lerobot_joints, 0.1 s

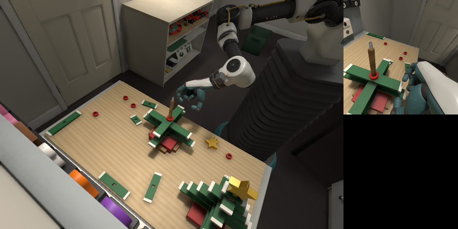R joints -15 72 107 27 -94 147, 357 -620 163, 35 -19 -92, -49 -87 0, 24, tips 17 20 107, 16 74 108, 7 43 74, -10 40 66, -22 40 59. Torso joints 363. Base. Camera 810 -674 637, -64 1 -77, -12 99 11
{"j1.pos": -15.4, "j2.pos": 72.0, "j3.pos": 107.1, "j4.pos": 27.4, "j5.pos": -93.6, "j6.pos": 146.8, "grip.pos": 25, "thumb_x.pos": 17.0, "thumb_y.pos": 19.8, "thumb_z.pos": 106.6, "index_x.pos": 16.3, "index_y.pos": 74.3, "index_z.pos": 107.6, "middle_x.pos": 6.6, "middle_y.pos": 43.3, "middle_z.pos": 73.7, "ring_x.pos": -9.9, "ring_y.pos": 40.1, "ring_z.pos": 65.8, "little_x.pos": -21.5, "little_y.pos": 39.5, "little_z.pos": 59.3, "t1.pos": 362.9, "forward.pos": 0.0, "left.pos": 0.0, "turn_left.pos": 0.0}

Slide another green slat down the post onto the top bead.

{"j1.pos": -15.5, "j2.pos": 72.2, "j3.pos": 107.1, "j4.pos": 27.5, "j5.pos": -93.4, "j6.pos": 147.0, "grip.pos": 25, "thumb_x.pos": 17.1, "thumb_y.pos": 19.4, "thumb_z.pos": 106.5, "index_x.pos": 16.9, "index_y.pos": 74.7, "index_z.pos": 107.4, "middle_x.pos": 6.6, "middle_y.pos": 43.5, "middle_z.pos": 73.0, "ring_x.pos": -9.9, "ring_y.pos": 40.0, "ring_z.pos": 65.8, "little_x.pos": -20.8, "little_y.pos": 39.5, "little_z.pos": 58.6, "t1.pos": 362.9, "forward.pos": -4.3, "left.pos": -16.9, "turn_left.pos": 0.2}
